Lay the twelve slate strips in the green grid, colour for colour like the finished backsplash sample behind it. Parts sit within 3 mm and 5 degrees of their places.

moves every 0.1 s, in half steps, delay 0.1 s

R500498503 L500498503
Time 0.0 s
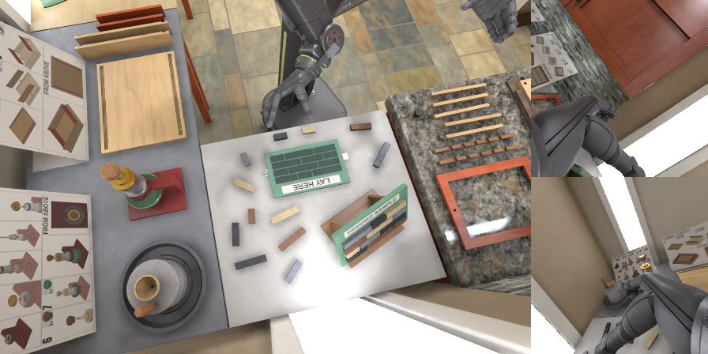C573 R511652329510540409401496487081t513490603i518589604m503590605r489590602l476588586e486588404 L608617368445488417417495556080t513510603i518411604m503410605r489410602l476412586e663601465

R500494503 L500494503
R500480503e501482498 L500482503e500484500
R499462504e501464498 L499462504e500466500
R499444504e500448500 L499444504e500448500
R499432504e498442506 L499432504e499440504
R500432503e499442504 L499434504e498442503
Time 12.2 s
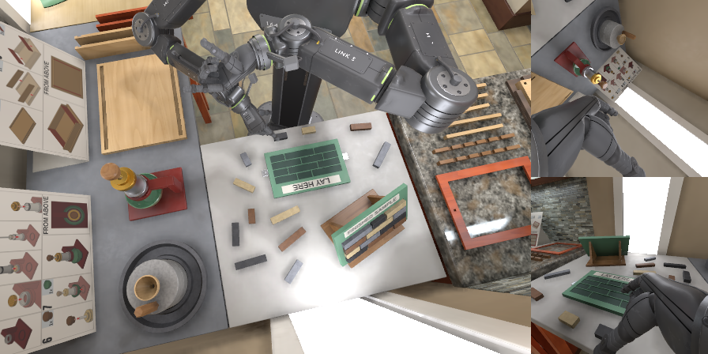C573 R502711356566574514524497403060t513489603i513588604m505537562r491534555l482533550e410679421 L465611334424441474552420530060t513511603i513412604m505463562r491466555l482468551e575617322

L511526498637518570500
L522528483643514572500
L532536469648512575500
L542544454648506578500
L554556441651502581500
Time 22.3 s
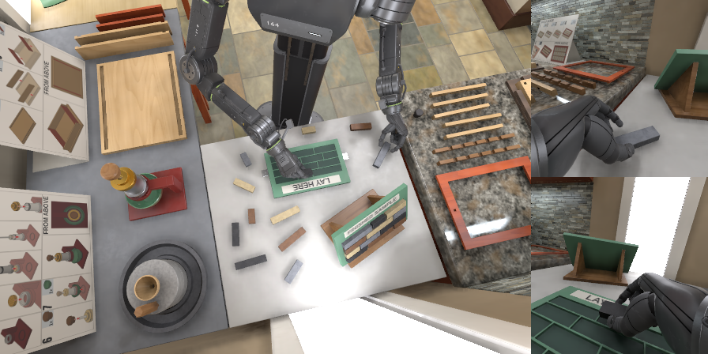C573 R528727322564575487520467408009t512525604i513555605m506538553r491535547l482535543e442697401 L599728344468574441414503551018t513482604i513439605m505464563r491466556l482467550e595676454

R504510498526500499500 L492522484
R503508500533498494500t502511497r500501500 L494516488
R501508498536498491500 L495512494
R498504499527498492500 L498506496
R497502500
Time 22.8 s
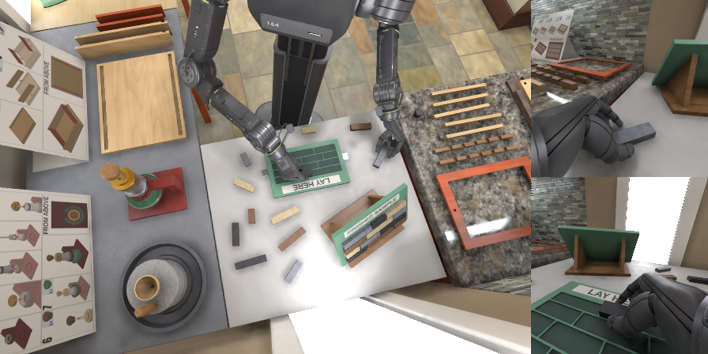C573 R529730321566575501520483403009t513525604i513555605m506538553r491535547l482535543e441694395 L598732341468574441414503551018t513482604i513439605m505464563r491466556l482467550e594680451

hold
hold
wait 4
L499498504r500500499
hold
hold
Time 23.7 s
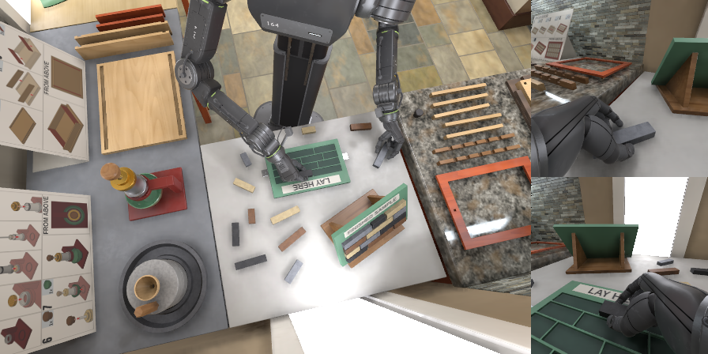C573 R529730321567574506520490403009t513525604i513555605m506538553r491536547l482535543e440692393 L598732340468574441414503551018t513482604i513439605m505464563r491466556l482467550e594681451

hold
Rt501508498i501492498 Lt500498500i500503500
Rt500503499i500497499 Lt500495500i500505500
Rt500499500i500501500
Ri500501500 Lt500496500i500505500
R499498502t500498500i500501500 Lt500501500i500502500
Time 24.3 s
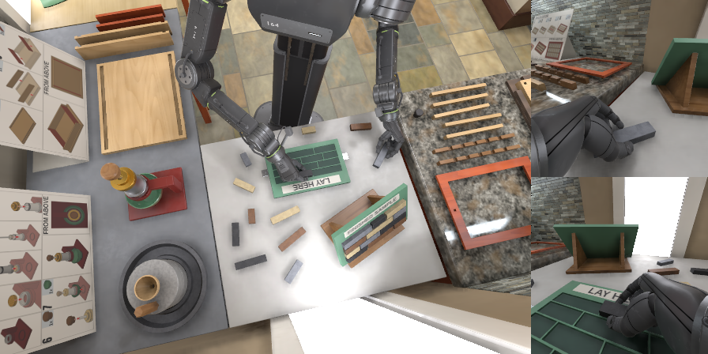C573 R529730321567574506520490403010t513525604i513557605m506538553r491536547l482535543e440692393 L598732341468574441414503551012t513478604i513443606m505464563r491466555l482467550e594681451

Rt500497500i500502500 Lt500496499i500505499m500500499l500500499
Rt500496500i500503500 Lt501491498i501509497m500500497r500500498l501500498
Lt501487497i501512496
Rt500496500m500499503r500500501l500500501 Lm500500497r500500497l501500498
Rm500500505r500499503l500499503 Lm500500497l501500498
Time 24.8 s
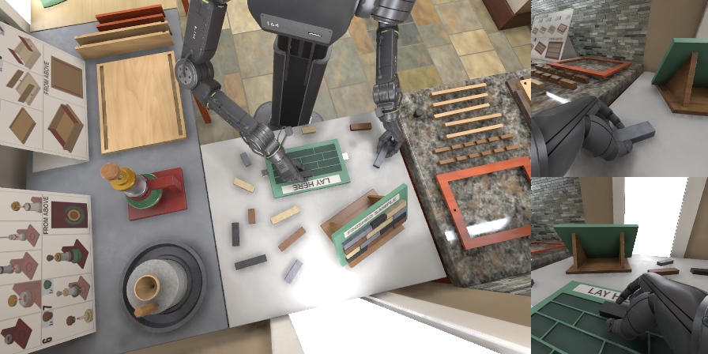C573 R529730321567574506520490403016t513520604i513560605m506538553r491536547l482535543e440692393 L598732340468574441414503551009t513476604i513446605m505463560r492467553l482467549e594681451

Rm500500505r500497504l501498504 L499496502r500500498
R500494503m500500505r500499505l500499504 L499490502m500500497r500500498l500500498
R499486502m500500504 L496480502500500497500r500500498l500500498
R490472503501506506500m500499504r500501503l500500502 L487460498503508492500
R474460501499514512500r500500502 L469442492506518487500m500500498r500500498l500500498e546482494
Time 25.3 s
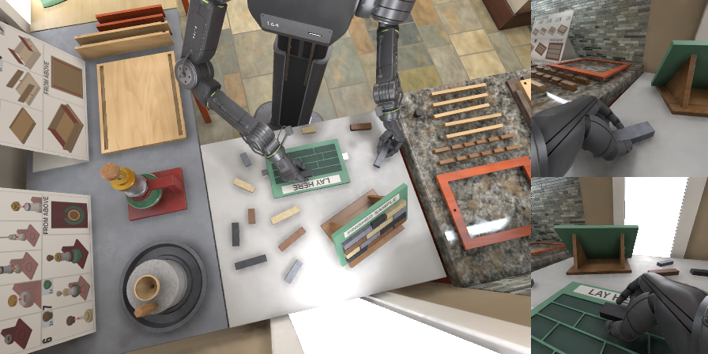C573 R529729321567574506520490403018t513518604i513561605m506537560r492534553l482533548e440692393 L598730340468575441414504551009t513476604i513446605m505463556r492467550l482467546e594680451

R446452501499524522500r500500502l500500501 L440432482511530478500e563488476
R416450497500532527500l500500501 L409430472511542471500e566504456
R394456494502536528500r500500501 L387442466506548467500t501489497m500499498r500499499l500499499e553524439
R380466493503538524500 L375456462499552470500e540538430
R374476491503538517500l501500501 L367472462492554477500e528540429
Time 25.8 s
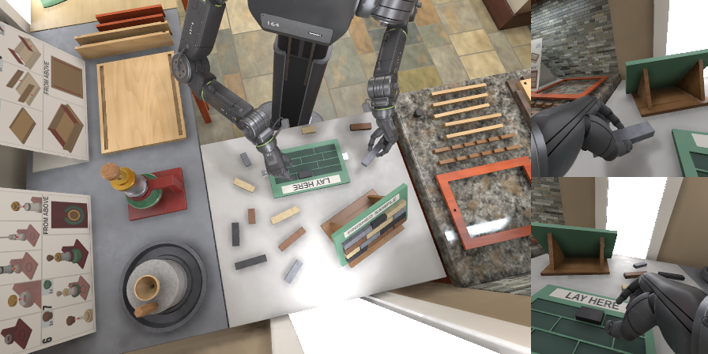C573 R515720320555583495503492400018t513518604i513561605m506536562r492534555l482533549e436693398 L583718336469583454431514571009t513476604i513446605m505463554r492466548l482466544e604680446

R371486492503538510500 L367486462485556487500e522538427
R371494492503538500500 L369504463480560498500r500499499l500499499
R371502492501538491500 L378522465474562509500
R372514490498536482500e451484558 L405540472475560514500
R379526487496536475500 L435548481477554518500
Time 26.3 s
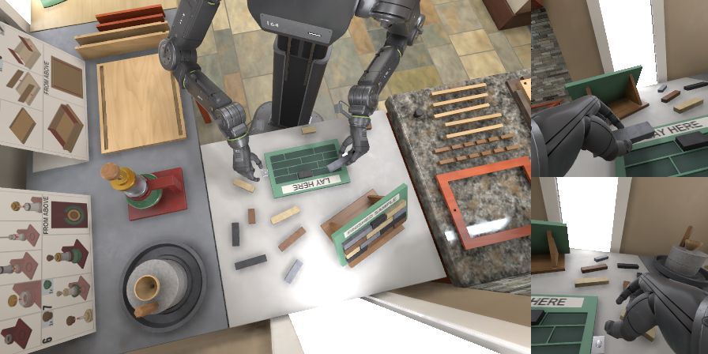C573 R488718318551584483477494403018t513518604i513561605m506536562r492534555l482533550e426691407 L556718328457580458464528589009t513476604i513446605m505462553r492465547l482465543e608688431

R405538489494532474500 L467538491485538514500r499499499
R438542490493528475500
R469534495494520484500
hold
hold
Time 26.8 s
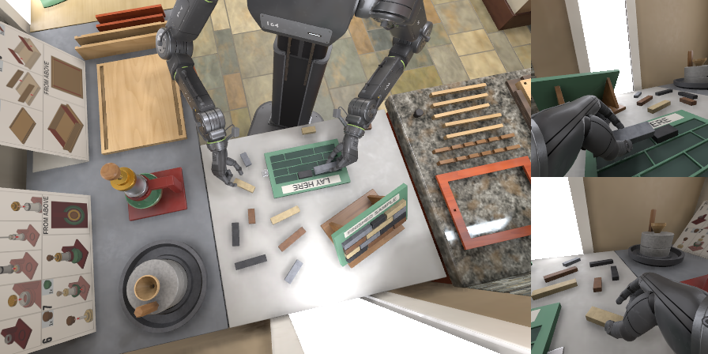C573 R473725315559575469458496409018t513518604i513561605m506536562r492534555l482533550e423691417 L549724326444573462481533592009t513476604i513446605m505462553r491464547l481465543e613688425

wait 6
R502498501
hold
hold
R506504499 L502510501
R511512495500498500500 L503522500
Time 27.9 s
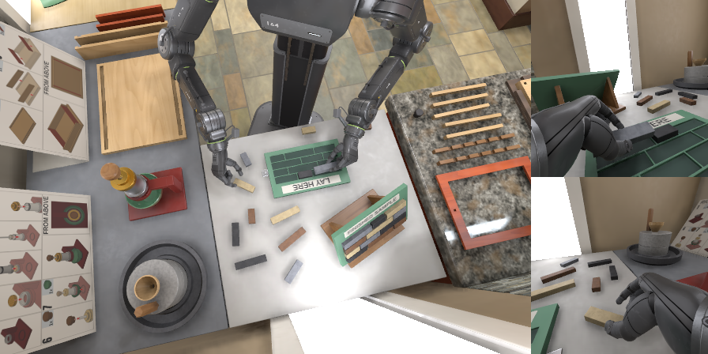C573 R473725315559574468457496410018t513518604i513561605m506536562r492534555l482533550e424692418 L549724326443573462481533592009t513476604i513446605m505462553r491464547l481465543e613688425

R517522493 L504524498504500501500
R519526491 L504520498508500503500
R519526491 L500514497515500506500
R517522493 L497510498521502508500
R513516495 L497508498528502512500
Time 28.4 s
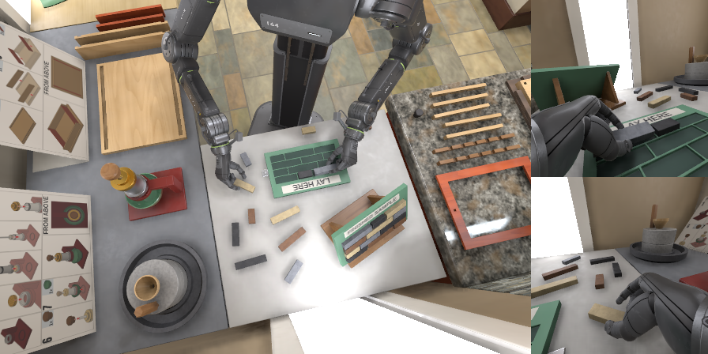C573 R476729313559574469457496410018t513518604i513561605m506536562r492534555l482533550e427694416 L550728326442574465480530594009t513476604i513446605m505462553r491464547l481465543e613689423

R510512497 L500506500531502515500
L502504501525500510500
L502502501515500506500
R500500503
hold
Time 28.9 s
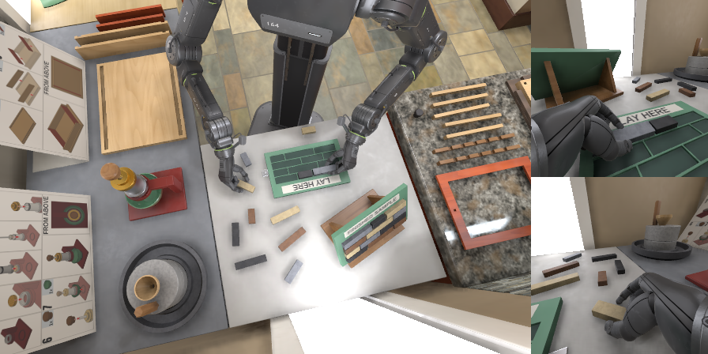C573 R478732312559574469457496410018t513518604i513561605m506536562r492534555l482533550e429695415 L549729325437574478479511597009t513476604i513446605m505462553r491464547l481465543e621686414

hold
hold
Rt500504500i500496500 Lt500494499i501505499
Lt499500500i500500501
Rt500504500 L499498502t500501500i500499500
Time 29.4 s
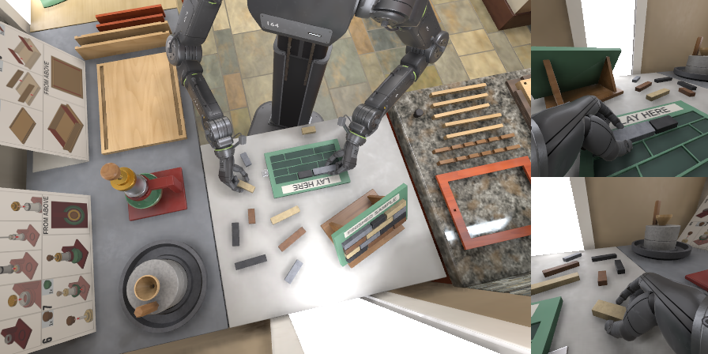C573 R478732312559574469457496410016t513520604i513559605m506536562r492534555l482533550e429695415 L549729325436574479480510597009t513476604i513446605m505462553r491464547l481465543e621686413

Rt500504500i500496500 Lt500502500i500499500
Ri500496500 Lt500502500i500499499
Rt500503500i500496500 Lt500503500i500498500
Ri500498499 L500498503t500503500i500497500
Rt500506498i501494498m500500499r500500498l500500498 Lt500503500i500497500m500500501r500501501l500500501
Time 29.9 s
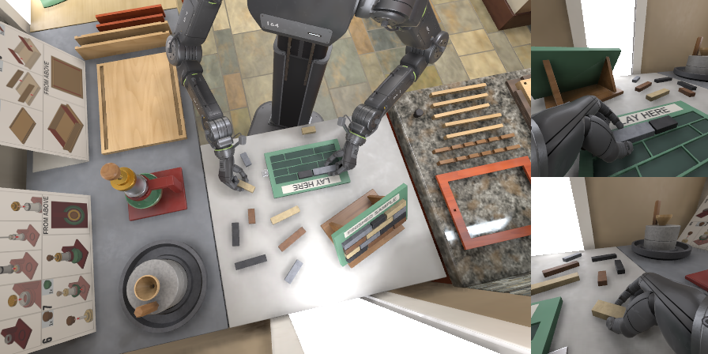C573 R478732312559574469457496410010t513523604i513555606m506536562r492534555l482533550e429695415 L549729325436574479480510597014t512479604i513443605m505462553r491464547l481465543e621686413

Rt501511497i502489497m500500497 L500498503i500497500m500501505r501502503
Rr500500497 Lt500502500m500500505r500501505l501502504
Ri501489497m500500497l501500498 Lm500500505r500501504l500501503
Rt501511497m500500497r500500498 Li500499500m500500505l501501505
R500494503r500500498l501500498 L500496503m500501503r500499503l500501503
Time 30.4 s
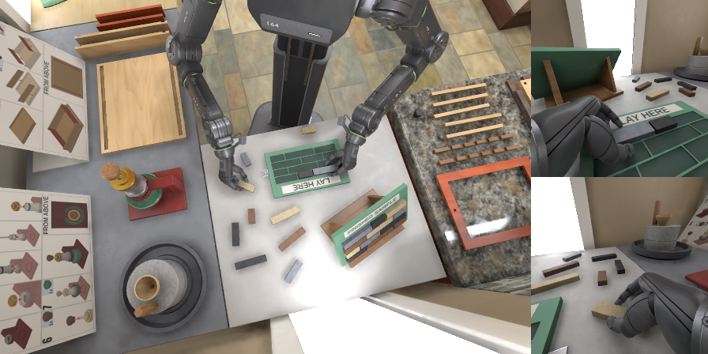C573 R478732312559574469457496410009t513524604i513554605m506536559r492534552l483533548e429695415 L549729325436574479480510597018t512482604i513440605m505463558r491466551l482466546e621686413

R500486503m500500497r500500498l500500498 L500490503m500501503r500499503l501501503
R506470502499496504500 L504480505500500497500
R517452504499488512500m500500497r500500498l500500498 L511466513501502491500m500500501
R540438506497476525500 L528456530504502483500r500501501l500500501e544454497
R571432511493464534500 L548450554507504476500
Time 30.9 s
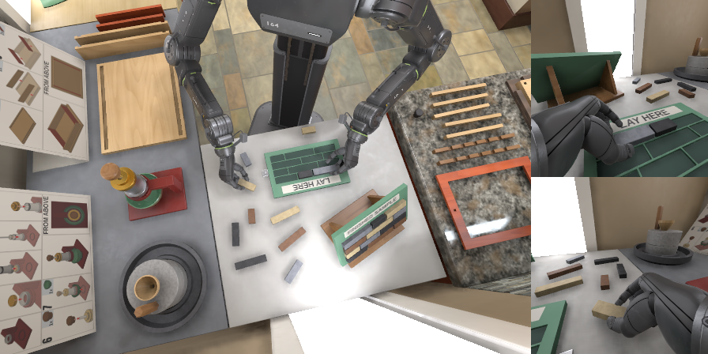C573 R479728312558576470459495409009t513524604i513554605m506536555r492534550l482533545e428694414 L550727326437575479480510597018t512482604i513439605m505464562r491465554l482467549e623684413

R599438516486456537500m500501499r500501498l500501499 L567452572509504474500
R617452522482450529500e512492449 L579462586509506474500
R614472522478452517500e513494460 L579474583507506480500
R597490520480456501500 L568486573506506487500e519412577
R580504515483460490500 L558494563e459464623
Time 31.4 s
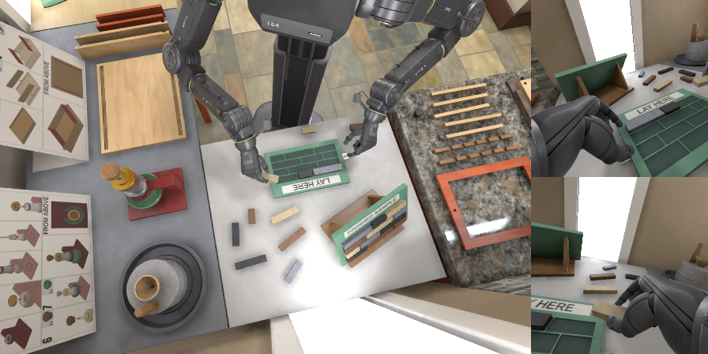C573 R499718316549585478492479403009t513524604i513554605m506537553r492535548l482534544e429692405 L565718341451586485485508599018t512482604i513439605m505464562r492466555l482467550e635666420

R568514514486462485500 L554498558504504498500e393512667
R553522511488462482500 L556498562502504501500e337538684
R537530509489462480500 L560498567500506507500e322536658
R519532504491468479500 L563504574500508514500e335524618
L568516580499508522500e367510580
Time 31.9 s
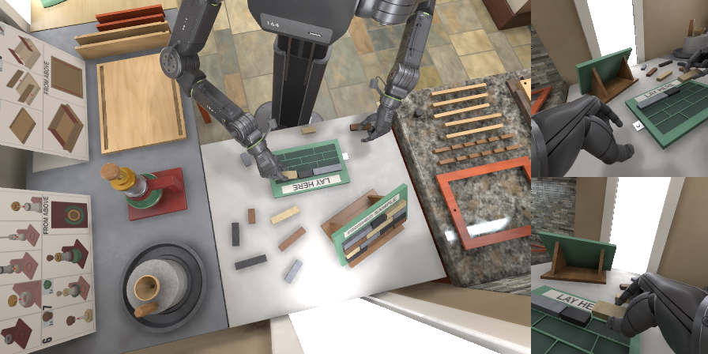C573 R512721318562577486516469406009t513524604i513554605m506537553r492535548l482534544e429690400 L577718353450586490488505599018t512482604i513439605m505464562r492466555l482467550e616665449

R498512499 L566528579498508528500e408506547
L552538564496508529500e449508520
L532540545496508527500e479514502
L515528523e495512494
L505516511501502508500
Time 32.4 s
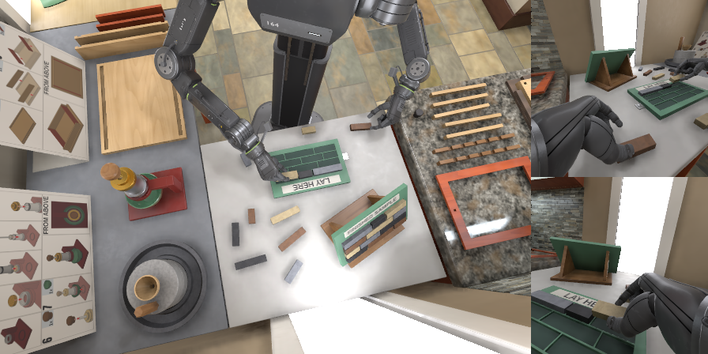C573 R513723318566574488520467408009t513524604i513554605m506537553r492535548l482534544e426686396 L588724367435576492492504600018t512482604i513439605m505464562r492466555l482467550e597667460

L500504503
hold
hold
R500510500 L494508501
R498522499500498500500 L488516499
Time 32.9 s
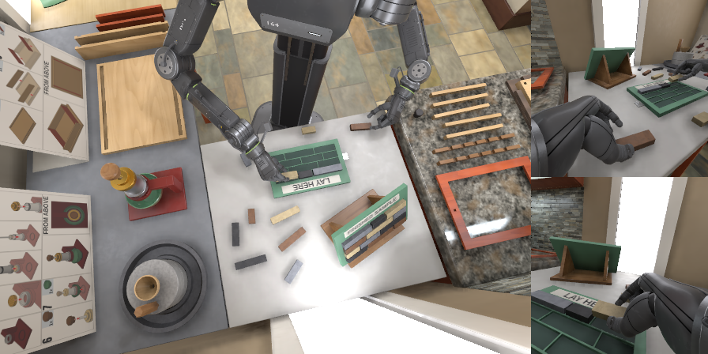C573 R513724318567574488520467408009t513524604i513554605m506537553r492535548l482534544e427686396 L588725367433574492492503600018t512482604i513439605m505464562r492466555l482467550e597668459

R498526499502498501500 L481524499
R498520499506500502500 L480526498
R503514500516500502500 L480526498
R506510499524500500500 L481522499
R504506498533498499500 L486518500
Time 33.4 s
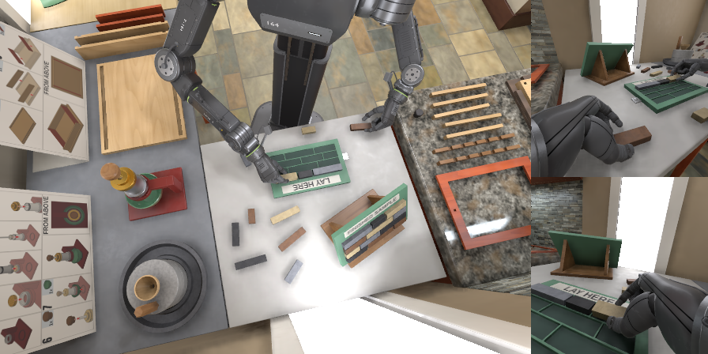C573 R513728318566574491521470407009t513524604i513554605m506537553r492535548l482534544e427685394 L585729367433574492492503600018t512482604i513439605m505464562r492466555l482467550e595670458

R501506498534498497500 L490512500
R498504499527498497500
hold
L499500502
R499498502502500501500
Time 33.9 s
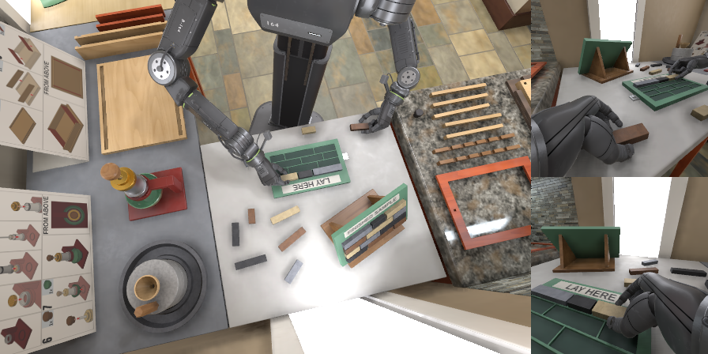C573 R513729318568573506521488403009t513524604i513554605m506537553r492535548l482534544e426678386 L583732366433574493492503600018t512482604i513439605m505464562r492466555l482467550e594671458

hold
hold
hold
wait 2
R499500502
hold
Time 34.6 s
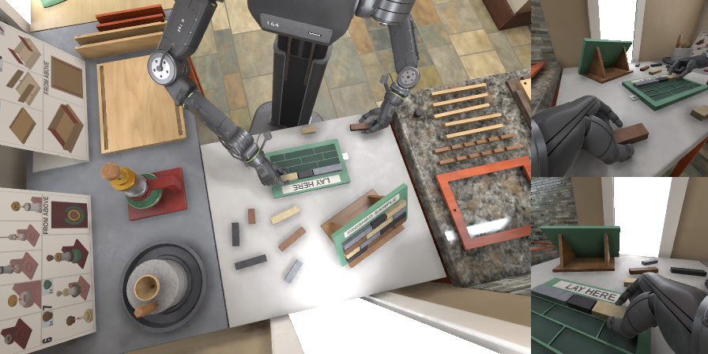C573 R513729318567574507521489403009t513524604i513554605m506537553r492535548l482534544e426678385 L582732366433574493492503600018t512482604i513439605m505464562r492466555l482467550e594672458

hold
hold
Rt501506499i501495499 Lt500495500i500505500
Rt499500500i500499500
Rt500499500i500501500
Rt500498500i500502500 Lt500496500i500505500
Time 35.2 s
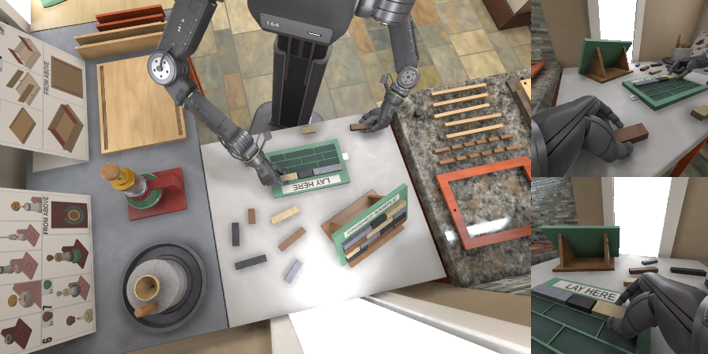C573 R513729318567574507521489403010t512523604i513555605m506537553r492535548l482534544e426678385 L582732366433574493492503600013t512479604i513443605m505464562r492466555l482467550e594672458

Rt500498500i500502500 Lt500496500
Rt500497500i500503500 Lt501500500i500501500
Rt500497500i500503500 Lt501496499i501504499l500500499
Rt500497500i500503500m500499503r500500502l500500501 Lt501491497i501509497m500500498r500500498l501500498
Rm500500505r500500503l500498502 Lt501489497i502511497m500500497
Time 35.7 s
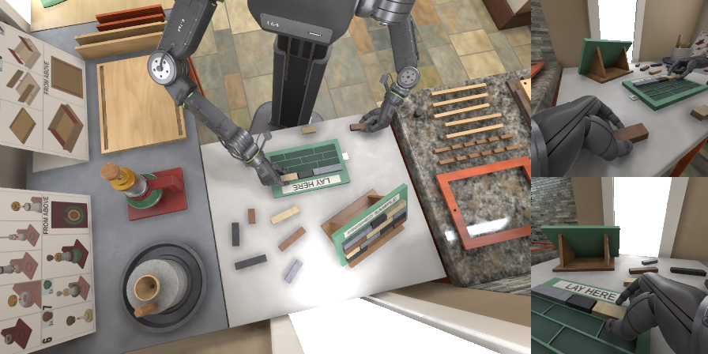C573 R513729318567574507521489403016t512520604i513559605m506537553r492535548l482534544e426678385 L582732366433574493492503600010t513477604i513445605m505464562r492466555l482467550e594672458

Rt500498500r500499503l500499504 Li501510497r500500497l501499498
R500496503i500501500m500500505r500499505 L500494503t501489497i502511497m500500497l501500498
R500490503m499500504l500500502 L500486503i501511497m500500497r500500498
R500478497499498504500m499499504r500500503l500500501 L497472498498500499500r500500498l500500498
R498462489498496516500m500500502l500500501 L488456489494498498500
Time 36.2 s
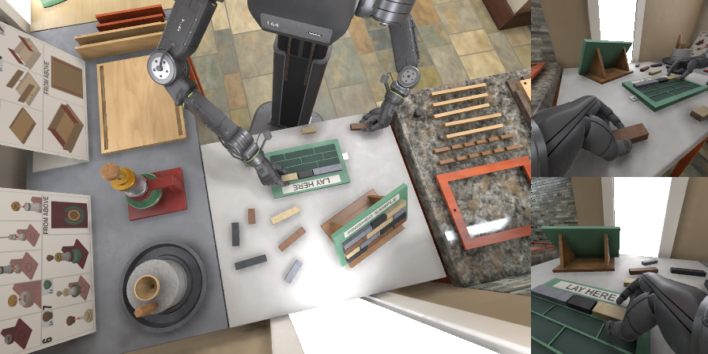C573 R513729318567574507521489403019t512518604i513561605m505537560r492533554l482533548e426678386 L583731366433574493492503600008t513476604i513446605m505464557r492466552l483467547e594671458

R494450467495494528500r500500501 L471444472490496497500m500500497r500500498l500500498
R486442436493490541500m500500501r500500501l501500502 L452440451486492495500
R480448407493488541500 L433444432482492494500r500499498l500499498
R476460389496484537500l500500501 L422454420480490493500e479544478
R473480380501482523500l500500501 L417466414480490493500m500499499r500499498e478558465
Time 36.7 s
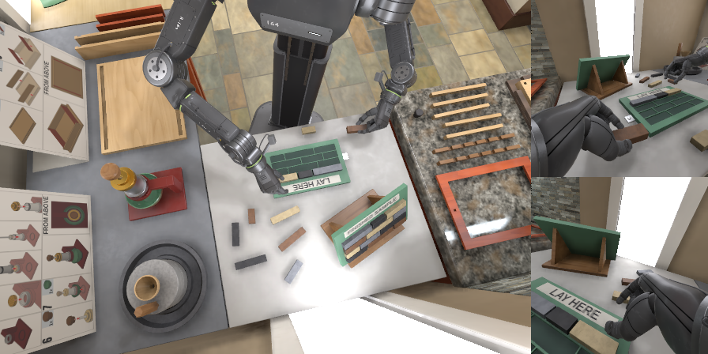C573 R510720307549587507529491405018t512518604i513561605m505536562r492534555l482533550e427670377 L574721358436576484489511599008t513476604i513446605m506464554r492466549l482467544e592671459

R473498375504482508500 L413478411480490493500e478566455
R480516390507482493500 L413490411479490495500e472570446
R488534420512484484500 L414506414477490494500e467570440
R497538459510488483500 L425520427480490493500e471560445
R502528487506494487500 L444536448482492494500e482542456
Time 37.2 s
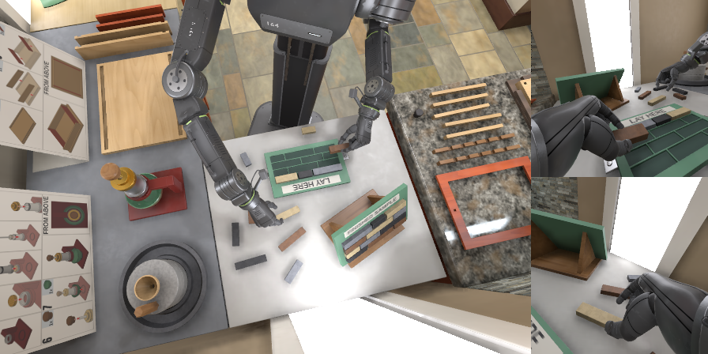C573 R506722285546587518542497409018t512518604i513561605m505536562r492534555l482533550e443664363 L557718339442575469483526595009t513476604i513446605m506463553r492465548l482466544e587684450

L465534470486494495500e494524471
L483526490
L494512498
L499504502
hold
